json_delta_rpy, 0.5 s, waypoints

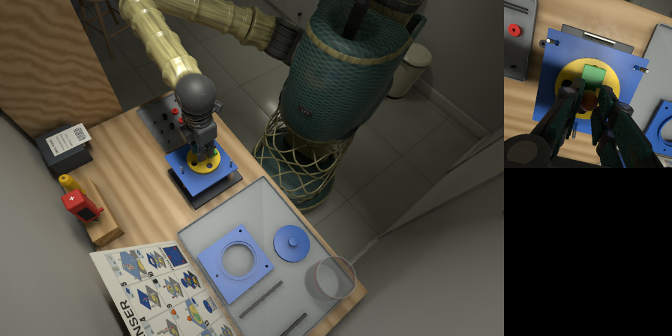R 620 -126 171, -1 0 -100, 27 96 0, 20. Camera 916 192 879, -42 -22 -88, -60 80 9

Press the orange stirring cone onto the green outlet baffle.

{"arm": {"position": {"x": 0.3, "y": -0.4, "z": -2.6}, "grip": 0.00}}
